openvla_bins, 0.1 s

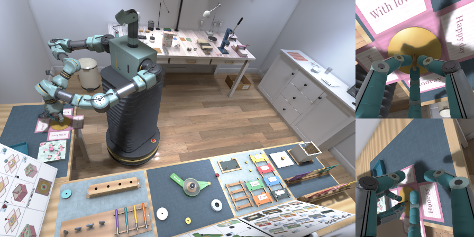R -808 -143 1134, -59 80 -1, 24 20 95, 37, tips 0 -27 147, 23 13 146, -23 13 146. L -735 3 1109, -19 67 72, -90 17 -40, 11, tips 0 14 147, 12 -7 147, -12 -6 146. Base. Camera 987, 19 -66 -72

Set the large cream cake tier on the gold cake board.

128 128 128 128 128 128 67 128 128 128 128 128 128 128 128 128 128 128 128 128 128 128 28 128 128 128 128 128 128 128 128 128 128 128 128
